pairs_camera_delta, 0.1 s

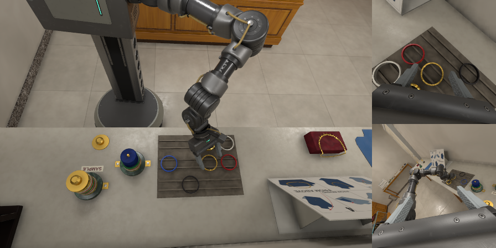R -310 -327 414, 83 46 33, -47 88 -5, 110. L 94 136 749, 29 80 52, -80 50 -34, 77. Base. Camera 765, 9 -45 -89

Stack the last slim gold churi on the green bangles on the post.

R: position x=+1 y=+1 z=+0 | L: position x=+0 y=+11 z=+15 rotation rx=-0.1 ry=+0.0 rz=+0.0 | base forward=+0 left=+0 turn_left=+0.0
